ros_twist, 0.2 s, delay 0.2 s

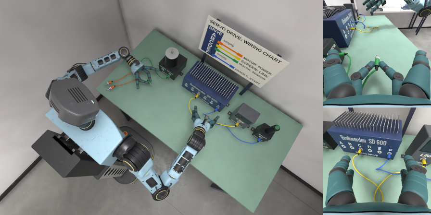R 480 -358 144, 83 19 -53, 22 -98 0, 112, tips 19 -66 131, 19 66 131, -19 66 131, -19 -66 131. L 466 47 90, -11 -95 -31, -99 12 0, 112, tips 19 86 120, 19 -86 120, -19 -12 134, -19 11 133. Base. Camera 97 -355 1187, 24 20 -95, 62 -78 0

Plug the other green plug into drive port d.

right_twist: {linear: {x: -0.001, y: -0.005, z: -0.001}, angular: {x: 0.00, y: 0.00, z: 0.00}}
right_gripper: {position: 0.112}
right_thumb: {thumb_x: 0.000, thumb_y: 0.000, thumb_z: 0.000}
right_index: {index_x: 0.000, index_y: 0.000, index_z: 0.000}
right_middle: {middle_x: 0.000, middle_y: 0.000, middle_z: 0.000}
right_ring: {ring_x: 0.000, ring_y: 0.000, ring_z: 0.000}
left_twist: {linear: {x: -0.001, y: -0.005, z: 0.001}, angular: {x: 0.00, y: 0.00, z: 0.00}}
left_gripper: {position: 0.112}
left_thumb: {thumb_x: 0.000, thumb_y: 0.000, thumb_z: 0.000}
left_index: {index_x: 0.000, index_y: 0.000, index_z: 0.000}
left_middle: {middle_x: 0.000, middle_y: 0.000, middle_z: 0.000}
left_ring: {ring_x: 0.000, ring_y: 0.000, ring_z: 0.000}
cmd_vel: {linear: {x: -0.016, y: -0.146}, angular: {z: 0.00}}
